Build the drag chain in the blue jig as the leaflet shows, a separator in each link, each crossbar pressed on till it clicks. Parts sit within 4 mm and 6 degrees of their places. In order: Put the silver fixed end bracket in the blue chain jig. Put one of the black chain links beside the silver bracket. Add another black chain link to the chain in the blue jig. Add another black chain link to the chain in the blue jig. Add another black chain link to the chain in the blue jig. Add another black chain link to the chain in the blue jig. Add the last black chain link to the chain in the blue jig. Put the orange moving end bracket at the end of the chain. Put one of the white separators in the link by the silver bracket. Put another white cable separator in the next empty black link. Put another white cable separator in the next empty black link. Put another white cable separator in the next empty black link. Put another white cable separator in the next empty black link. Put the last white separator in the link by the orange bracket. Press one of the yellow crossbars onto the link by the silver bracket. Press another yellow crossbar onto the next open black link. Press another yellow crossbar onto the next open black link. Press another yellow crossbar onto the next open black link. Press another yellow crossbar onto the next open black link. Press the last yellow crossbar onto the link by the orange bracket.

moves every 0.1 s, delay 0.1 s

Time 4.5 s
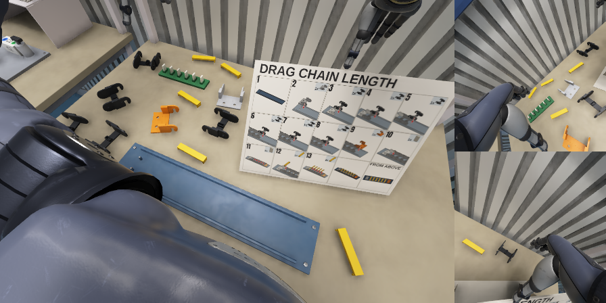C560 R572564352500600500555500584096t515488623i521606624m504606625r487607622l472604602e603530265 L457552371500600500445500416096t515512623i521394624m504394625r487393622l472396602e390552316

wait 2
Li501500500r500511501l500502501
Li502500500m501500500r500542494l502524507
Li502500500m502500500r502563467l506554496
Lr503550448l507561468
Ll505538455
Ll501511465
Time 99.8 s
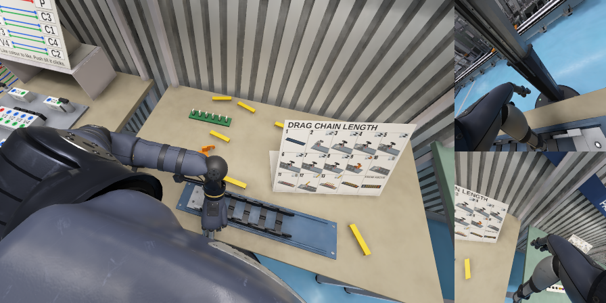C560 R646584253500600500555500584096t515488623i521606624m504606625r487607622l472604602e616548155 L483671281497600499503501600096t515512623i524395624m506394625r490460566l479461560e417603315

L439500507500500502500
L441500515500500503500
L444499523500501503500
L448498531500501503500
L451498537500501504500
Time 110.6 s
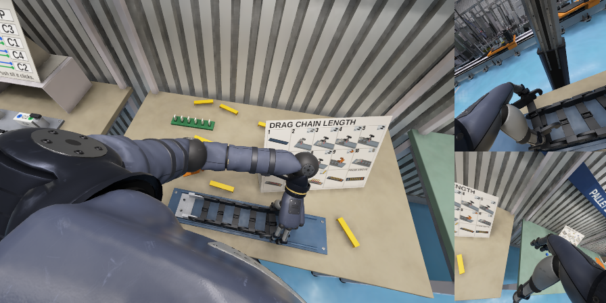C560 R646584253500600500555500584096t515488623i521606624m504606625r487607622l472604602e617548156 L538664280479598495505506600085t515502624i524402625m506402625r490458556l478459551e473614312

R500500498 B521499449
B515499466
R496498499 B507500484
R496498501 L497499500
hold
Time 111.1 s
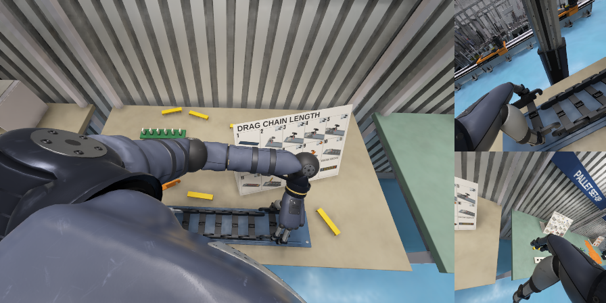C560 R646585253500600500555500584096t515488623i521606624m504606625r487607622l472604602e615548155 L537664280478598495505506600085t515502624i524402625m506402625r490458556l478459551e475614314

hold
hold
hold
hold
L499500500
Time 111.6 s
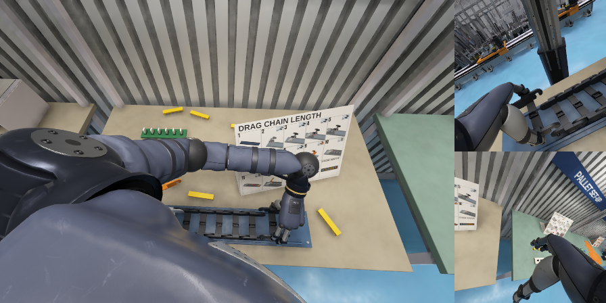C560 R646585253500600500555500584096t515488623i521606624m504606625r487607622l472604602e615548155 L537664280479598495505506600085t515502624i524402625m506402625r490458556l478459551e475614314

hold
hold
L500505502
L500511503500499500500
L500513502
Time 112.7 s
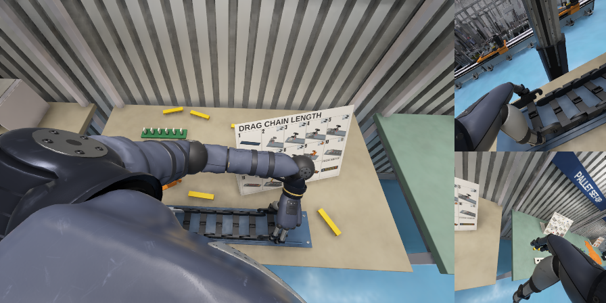C560 R646584253500600500555500584096t515488623i521606624m504606625r487607622l472604602e616548155 L537670281479598495504506600085t515502624i524402625m506402625r490458556l478459551e475615312

L501503502
L500505501499500499500
L500505500
L500504499
L500503497
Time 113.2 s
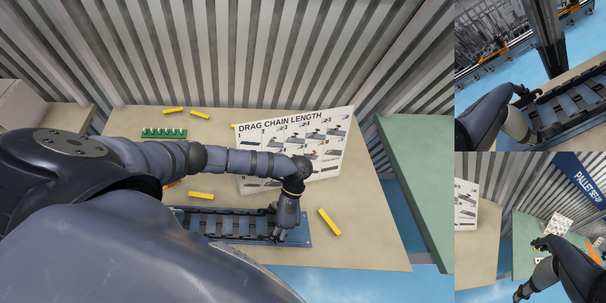C560 R646584253500600500555500584096t515488623i521606624m504606625r487607622l472604602e616548155 L538673281480598494504507600085t515502624i524402625m506402625r490458556l478459551e475615312

L500504497502500500500
L500506498504500500500
L500509499505500499500
L499511499504500499500
L500512500503500500500
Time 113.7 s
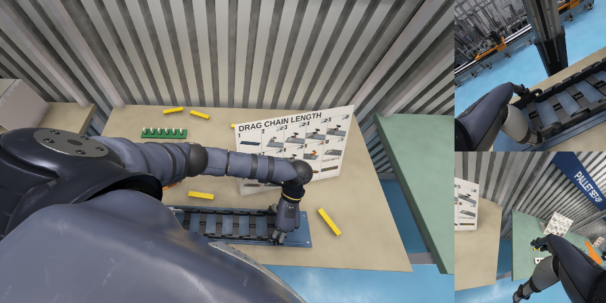C560 R646584253500600500555500584096t515488623i521606624m504606625r487607622l472604602e616548155 L538676280481598499504502600085t515502624i524402625m506402626r490458556l478459551e475616311

L500512500
L500510500
L500507500
L500503500
L500501500
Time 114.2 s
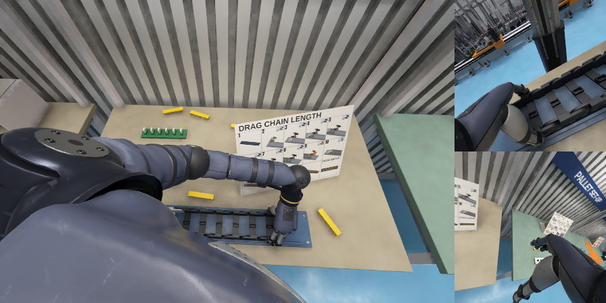C560 R646584253500600500555500584096t515488623i521606624m504606625r487607622l472604602e616548155 L538681280480598501504500600085t515502624i524403625m506402625r490458556l478459551e476617309

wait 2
L500500500t500480501i500511502m500510500
L500498500t500493501i500504501m500504500
L500497500t500501500i500499500m500499500
L500496500t500502500i500498500m500498500
L500491500t500502500i500497500m500497500
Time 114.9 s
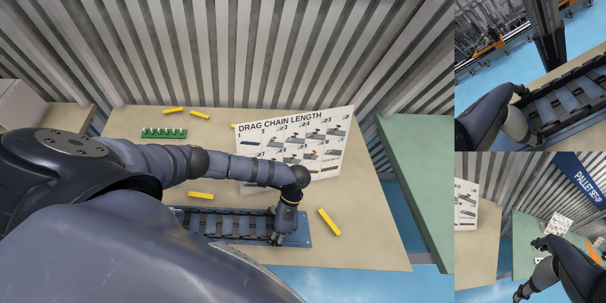C560 R646584253500600500555500584096t515488623i521606624m504606625r487607622l472604602e616548155 L538681280480598501504500600088t515505624i524401625m506401625r490458556l478459551e476617309

L499484501499499499500t500503500m500496500
L492478505499492499500t500507499i500495499m500494500r500500503l500500503
L483476509500483499500i500495499r500501504l500501503
L473484514500473499500r500502507l501502506
L465494517500465499500r500501504l500501503
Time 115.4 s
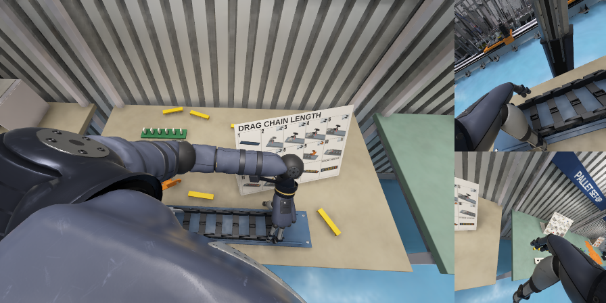C560 R646585253500600500555500584096t515488623i521606624m504606625r487607622l472604602e615548155 L533671283483598497486500599096t515512623i524394624m506394626r490458559l478459554e467616313

L462499519500462499500r500500504
L462500519501462498500r500500502l500500502
L463500518501462498500r500500502
L463500518501462499500r500500502
L463499518502462499500l501500501
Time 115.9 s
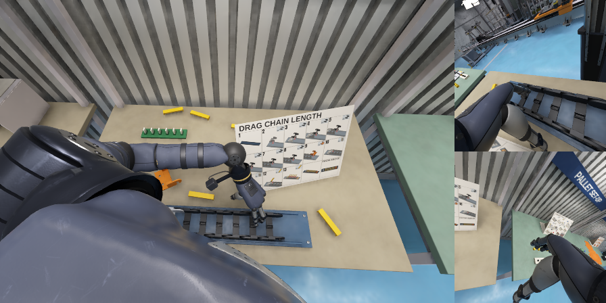C560 R646584253500600500555500584096t515488623i521606624m504606625r487607622l472604602e616548155 L514670293491599488425501566096t515512623i524394624m506394625r490459565l478460558e428614310

L463499518502462499500r500501501
L463500518502462500500l500500501
L463500517502462500500
L464500517502462500500l500501501e461475465
L464500517502462500500e468484453
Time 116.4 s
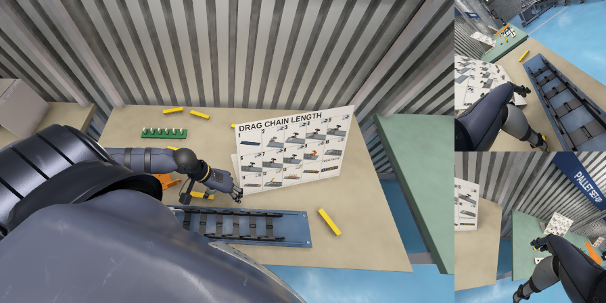C560 R646584253500600500555500584096t515488623i521606624m504606625r487607622l472604602e616548155 L492669303502599489400501492096t515512623i524394624m506394625r490460566l478461559e394595294

L464500517502462501500
L464500517502462502500
L463501518502461503500
L462501518502461503500
L462502517502461503500
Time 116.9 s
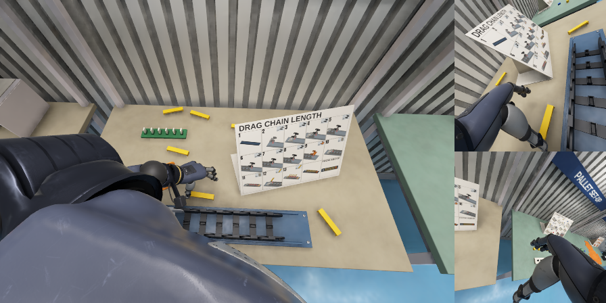C560 R646584253500600500555500584096t515488623i521606624m504606625r487607622l472604602e616548155 L475668313506600494425501434096t515512623i524394624m506394625r490460566l478461560e387594267

L462502517501461504500
L463501517500461504500
L464501517500461503500
L464502516500460503500e545523469
L465502516499461503500e528518491
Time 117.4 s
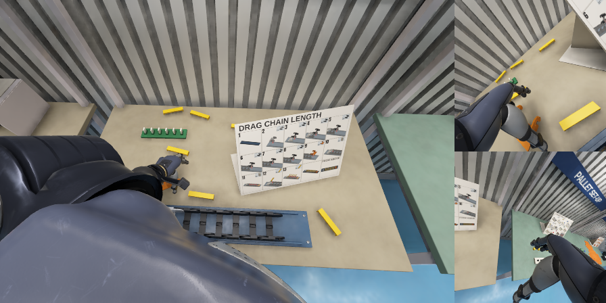C560 R646584253500600500555500584096t515488623i521606624m504606625r487607622l472604602e616548155 L454668323504600499488500401096t515512623i524394624m506394625r490460566l478461560e403604234

L467502516499464503500e514515507
L471504515499468503500e510515513
L481510509499477502500e506512513
L490514504499488501500e505508508
L497510501499495501500e505505503
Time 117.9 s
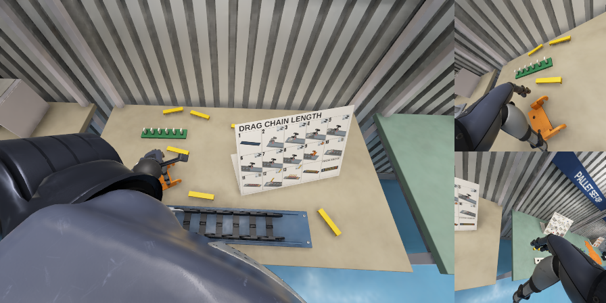C560 R646584253500600500555500584096t515488623i521606624m504606625r487607622l472604602e616548155 L440670330501600500542500409096t515512623i524394624m506394625r490460566l478461560e411611235

hold
L501501499
hold
hold
hold
L499507499
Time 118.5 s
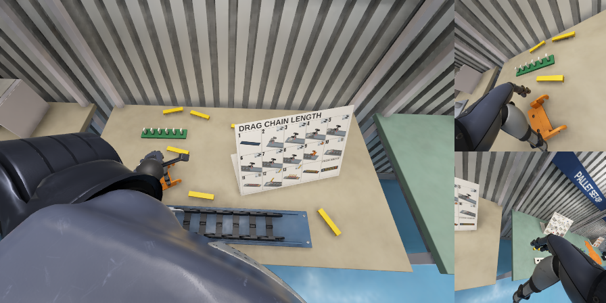C560 R646585253500600500555500584096t515488623i521606624m504606625r487607622l472604602e616548155 L439672330500600500544500410096t515512623i524394624m506394625r490460566l478461560e412613236

L499515498
L499520498
L499521499
L500518499e501502503
L500513500e496500505
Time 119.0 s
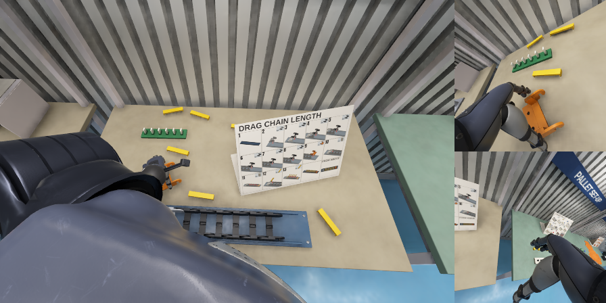C560 R646585253500600500555500584096t515488623i521606624m504606625r487607622l472604602e616548155 L439682329500600499544499410096t515512623i524394624m506394625r490460566l478461560e414614236

L500506501e496500504
L500502500
hold
hold
Lt500496501i499504501m500504500
Li499505501
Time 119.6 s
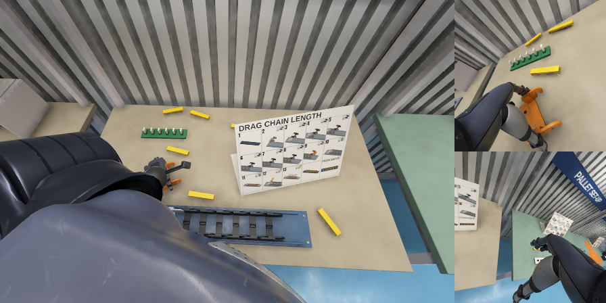C560 R646584253500600500555500584096t515488623i521606624m504606625r487607622l472604602e616548155 L439683329500600500544500410096t515512623i524394624m506394625r490460566l478461560e413614237

Li500506501m500505500
Lt500493501i500500501m500505500
Lm500505500
Lt500499500m500505500
Lt500497501i500505501m500502500
Lt500486502i500510502m500506500r500499498l501499498
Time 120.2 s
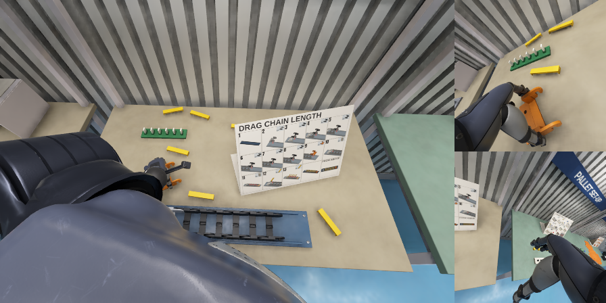C560 R646584253500600500555500584096t515488623i521606624m504606625r487607622l472604602e616548155 L439683329500600500544500410090t515506624i524399625m506402625r490460566l478461560e413614237

Lt500474502i499513502m500511500r500500497
Lt501471501i499512502m500513500r500500497l501500497
Li499513502m500515500r500500497l500500497
L500499500r500500497
L500497500r500500497l501500498
L500490500r500500497l501499498
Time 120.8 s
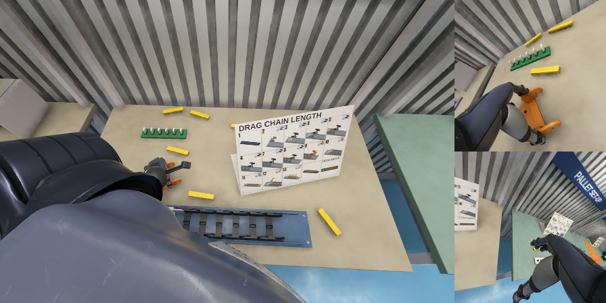C560 R646584253500600500555500584096t515488623i521606624m504606625r487607622l472604602e616548155 L439683329500600500544500410086t515502625i524401625m506402625r490460562l479460556e413614237

L502483499500502500500
L508472493500510500500r500499497l500500498
L515464487500519500500l500500498
L524471480501529500500e463467501
L530484475501535500500
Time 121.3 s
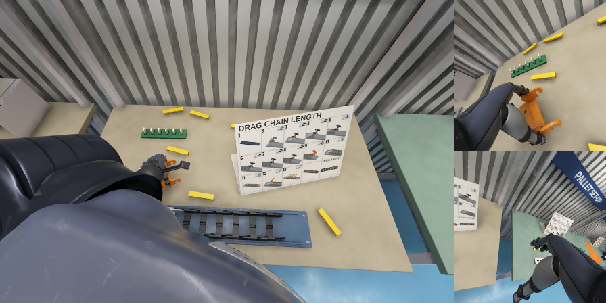C560 R646584253500600500555500584096t515488623i521606624m504606625r487607622l472604602e616548155 L444670325500600500525500403085t515502625i523401625m506402625r490459557l479460552e402604236

L532493474500538500500r499499499l500499499
L533498474500538499500
L533500474501538499500e470474533
L532500474501538499500r500498499l500499500e473477543
L532500474500538499500
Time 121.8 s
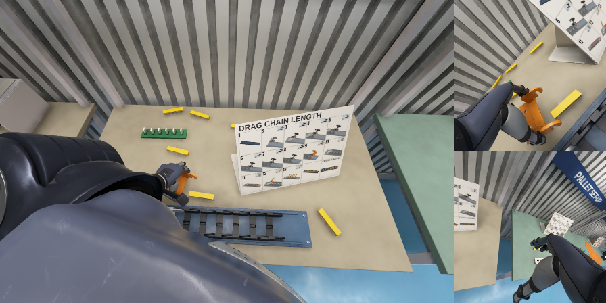C560 R646584253500600500555500584096t515488623i521606624m504606625r487607622l472604602e616548155 L461667311500600502456502410085t515502625i524401625m506402625r490458556l478459551e386589250

L532501473500539499500
L533500474500539499500
L534500475500538499500
L536500479500538499500
L537500482500538499500e520513556
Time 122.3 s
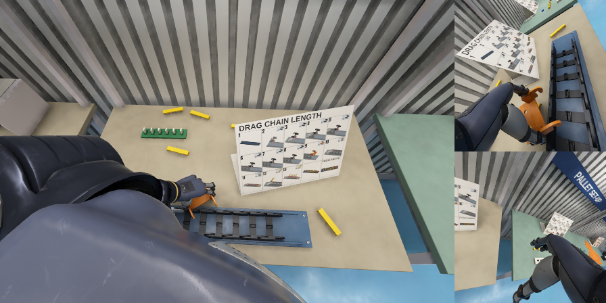C560 R646584253500600500555500584096t515488623i521606624m504606625r487607622l472604602e616548155 L478667297502600502410503456085t515502625i524401625m506402625r490457556l478458551e383586276

L538500487500536499500e526522539
L541499490499534499500e532529532
L544499492499534499500e540531536
L547499493499535498500e548530538
L549499494499536498500
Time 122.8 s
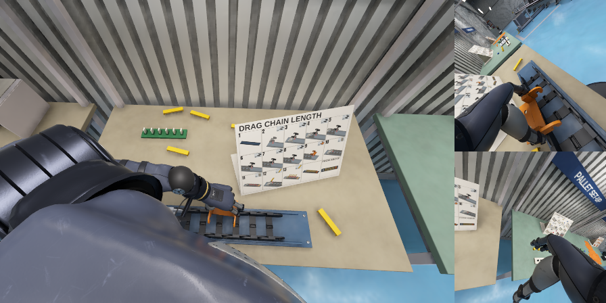C560 R646584253500600500555500584096t515488623i521606624m504606625r487607622l472604602e616548155 L499667290503600500402503521085t515502625i524401625m506402625r490457556l478458551e398599299

L552498493499537499500
L553498493499538499500
L553498492499538499500
L553498492499538499500
L553497492499538499500
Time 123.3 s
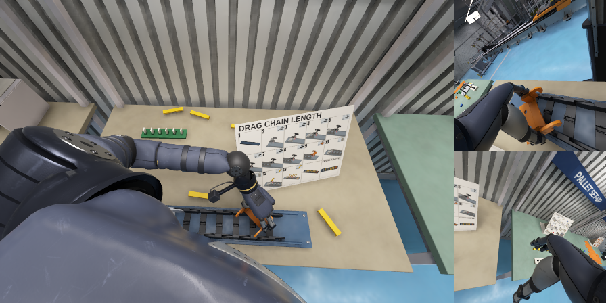C560 R646584253500600500555500584096t515488623i521606624m504606625r487607622l472604602e616548155 L526667285504600496439505579085t515502625i524401625m506402625r490457556l478458551e434612315

L550498493500537500500t499474500i500512502
L546499493500534500500
L535502494499526499500
L520509496500515499500
L508511498501507500500t502473501
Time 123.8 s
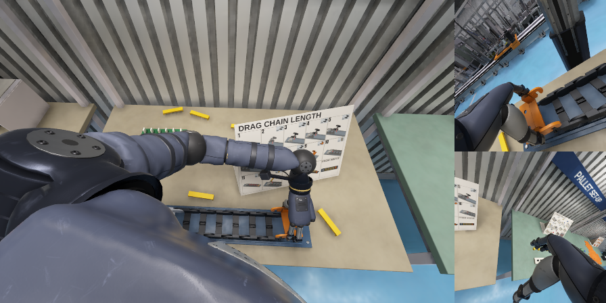C560 R646585253500600500555500584096t515488623i521606624m504606625r487607622l472604602e615548155 L551667281500600493498507600085t514502625i524401626m506402625r490457556l478458551e477611317

hold
hold
L500499501500499499500
hold
L500500500
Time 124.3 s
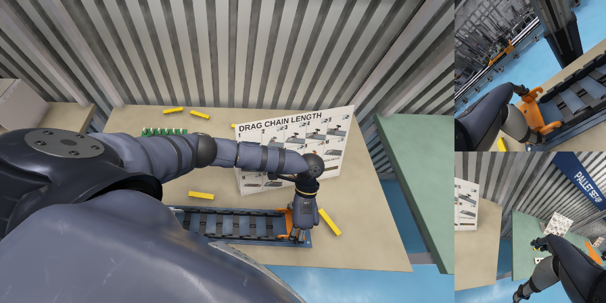C560 R646584253500600500555500584096t515488623i521606624m504606625r487607622l472604602e616548155 L553670280500600493504507600085t514502625i524401626m507402625r490457556l478458551e482611315

L499501500
L498503500500499501500
L498505500
L500506499t503473501
L500505499
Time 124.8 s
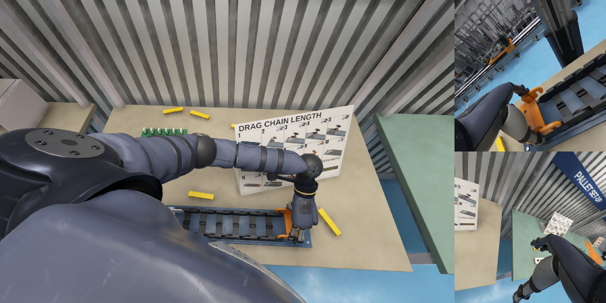C560 R646584253500600500555500584096t515488623i521606624m504606625r487607622l472604602e616548155 L553672281500600493503507600085t514502625i524401626m507402625r490457556l478458551e482611314

L500503498
L500502498
L500504498502500500500
L499508498504500500500
L500510499505500499500
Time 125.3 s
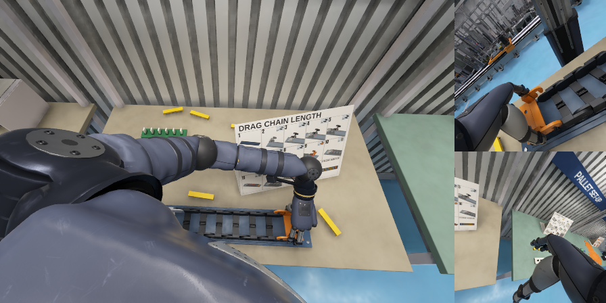C560 R646584253500600500555500584096t515488623i521606624m504606625r487607622l472604602e616548155 L553674280499600495503505600085t516502625i524401626m507403626r490457556l478458551e482612314

L500511499504500499500
L500511499
L500510500
L500509500
L499506500
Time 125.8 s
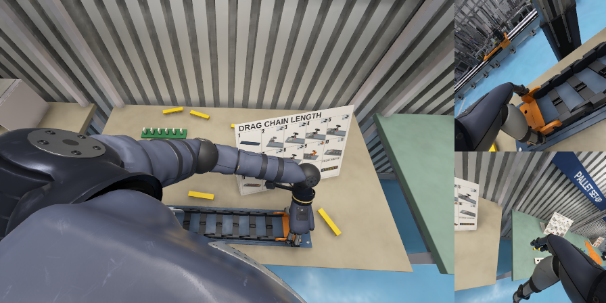C560 R646584253500600500555500584096t515488623i521606624m504606625r487607622l472604602e616548155 L553680280500600500503500600085t516502625i524401626m507403626r490457556l478458551e482613312

hold
hold
hold
L500500500t500486501i499506501m499507500
L500498500t501500500i500501500m500501500
L500497500t500502500i500498500m500499500
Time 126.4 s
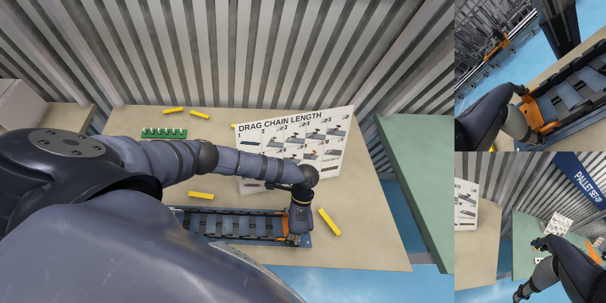C560 R646584253500600500555500584096t515488623i521606624m504606625r487607622l472604602e616548155 L553681280500600500503500600086t516503625i524401625m506402626r490457556l478458551e483613311

L500496500t500502500m500497500
L500493500t500502500i500497500m500496500
L500489500t500506499i500496499m500493500r500501502l500501501
L500482500i500496499r500503503l501502505
L500477501t499504499r500501505l500501503
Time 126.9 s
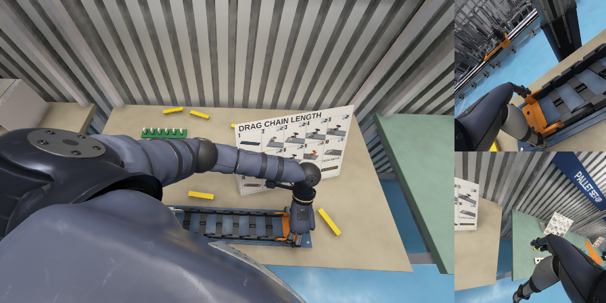C560 R646584253500600500555500584096t515488623i521606624m504606625r487607622l472604602e616548155 L553677280500600500503500600096t516510624i524396625m506396626r490458557l478459552e482613312

L500478501r500501503l501501505
L499484500r500499504l500501504
L500491500r500500504
L500497500l500501502
Lr500500502
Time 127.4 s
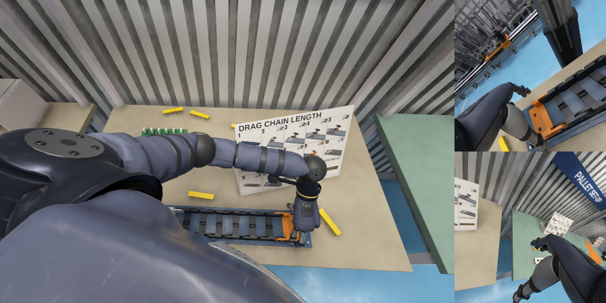C560 R646584253500600500555500584096t515488623i521606624m504606625r487607622l472604602e616548155 L553669280500600500503500600096t515512623i524394624m506394626r490459563l478461558e481611316

Lr500500502l501500501
hold
Li498500500m499506500
Li495500500m498530495
Li493500500m499554475r500501500
Li493500499m500551459
Lm500529457
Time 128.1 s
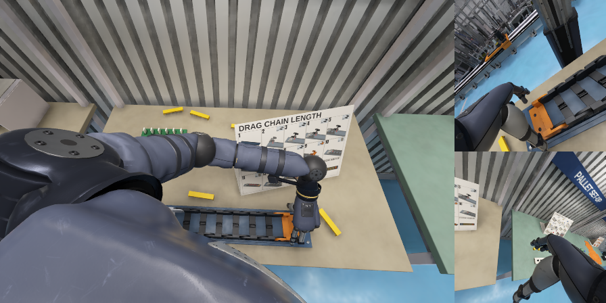C560 R646584253500600500555500584096t515488623i521606624m504606625r487607622l472604602e616548155 L553669280500600500503500600086t515512623i519395624m506427618r490459566l479461560e481611315

Lm500509475
Lm501502490
Lm501501496
L498500501500499499500t500496501i500503500
L491500504500495498500t500489501i500511500
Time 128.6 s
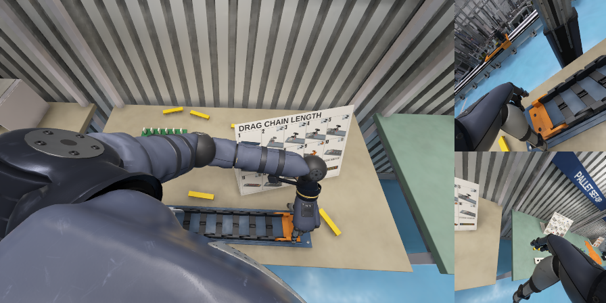C560 R646584253500600500555500584096t515488623i521606624m504606625r487607622l472604602e616548155 L553669280500600500503500600070t515512623i515398625m506457576r490460566l479461560e481611315

L481500509500490497500t500487501
L467501515500483496500t500487500i500506499
L454501521501477494500t500488500i500509499
L446502524502472493500t500488500i500512500
L442502526502470492500t500488500i500512500
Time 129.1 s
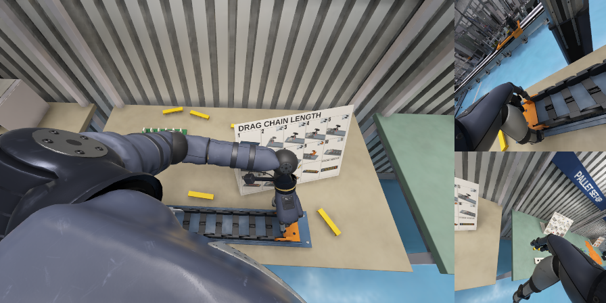C560 R646585253500600500555500584096t515488623i521606624m504606625r487607622l472604602e615548155 L540669286507600502479500598045t515495624i515412625m506457574r490460566l479461560e457613319

L441502526503469492500t500489500i500512500
L442502525505469493500t500491500i500512500
L443503525506469494500t500491500i500512500
L443503526506469495500t500491500i500505500
L445502528506470495500t500490500i500506500
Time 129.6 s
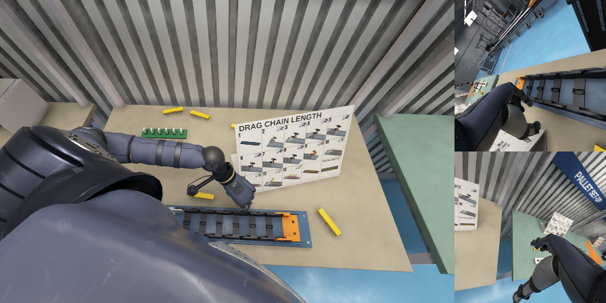C560 R646584253500600500555500584096t515488623i521606624m504606625r487607622l472604602e616548155 L506670302515597518424500565017t515477624i515433626m506457574r490460566l479461560e404596311

L448501532506473496500t500498499i500505499
L453501539505479498500t501491497i502514496m500500498r500500498l500500498
L460501546505484499500t500498499i500503499m500499500r500500501l500501500
L466500552504488499500t501490498i501508498m500500499r500500499l500500499
L471499552502492500500t501484495i502513495m500500497r500500497l500499498
